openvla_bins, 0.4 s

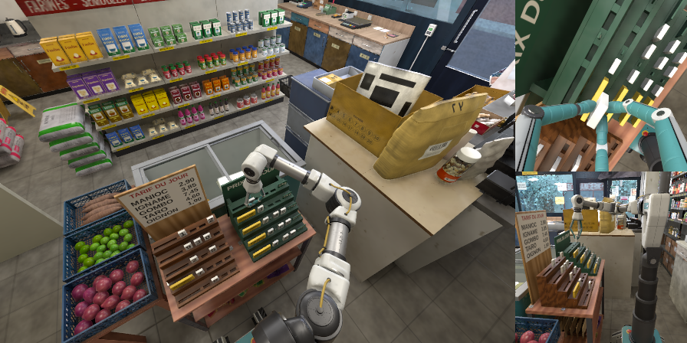R -29 151 1034, -5 60 80, 51 71 -49, 10, tips 0 -13 200, 8 6 200, -8 6 200. Base. Camera 1187, 0 -65 -76

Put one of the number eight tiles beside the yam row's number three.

186 124 167 126 128 127 0 128 128 128 128 128 128 128 128 128 128 128 128
